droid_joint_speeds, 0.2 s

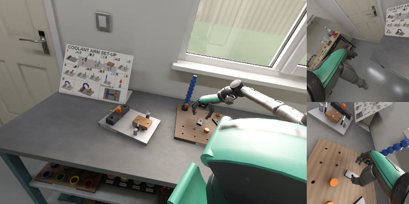R joints 106 120 -102 71 122 -62 -64, 234 -731 77, 0 -1 -100, 100 8 0, 49, tips 15 14 124, 24 79 125, 7 79 125, -10 40 66, -21 39 60. L joints 121 -4 -49 55 51 -112 45, 555 -38 489, 0 0 -100, -100 0 0, 96, tips 15 12 123, 21 -106 124, 4 -106 125, -13 -107 122, -28 -104 102. Torso joints 201. Base. Head -53 26. Camera 134 -74 489, 45 -72 -53, -79 -60 14

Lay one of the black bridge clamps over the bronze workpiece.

[0.05, -0.03, -0.05, -0.20, 0.06, -0.09, -0.17, 0.48, 0.000, 0.000, 0.000, 0.000, 0.000, 0.000, 0.000, 0.000, 0.000, 0.000, 0.000, 0.000, 0.000, 0.000, 0.000, 0.00, 0.00, 0.00, 0.00, 0.00, 0.00, 0.00, 0.00, 0.000, 0.000, 0.000, 0.000, 0.000, 0.000, 0.000, 0.000, 0.000, 0.000, 0.000, 0.000, 0.000, 0.000, 0.000, 0.000, 0.000, 0.000, 0.00, 0.00, 0.00]
